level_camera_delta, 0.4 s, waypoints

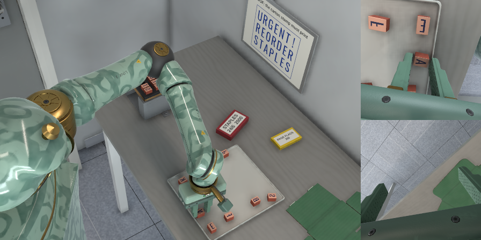R 106 804 143, 0 100 0, 2 0 100, 110. L 58 1032 598, 0 100 -1, -92 -1 -40, 27. Base. Camera 1066, 0 75 66, 100 0 0

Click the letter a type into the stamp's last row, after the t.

R499500500 L500508500499501500500 B500500500
